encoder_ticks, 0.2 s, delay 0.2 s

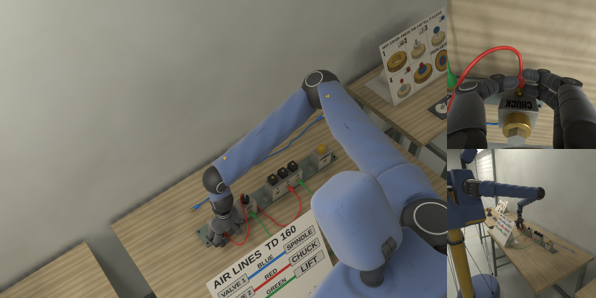R joints 86 22 -115 107 -66 -13 82, 643 -30 48, 3 0 -100, -2 100 0, 5, tips 0 -16 159, 15 10 162, -15 12 160. Torso joints 894. Base. Camera -131 388 1675, 54 -31 -78, -60 -80 -9
3026,2299,742,3264,1302,1903,2984,5,0,-16,159,15,10,162,-15,12,160,894,0,0,2048

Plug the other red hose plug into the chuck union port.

3032,2294,734,3246,1312,1915,2972,0,0,-4,152,15,-4,154,-15,3,155,894,0,0,2048
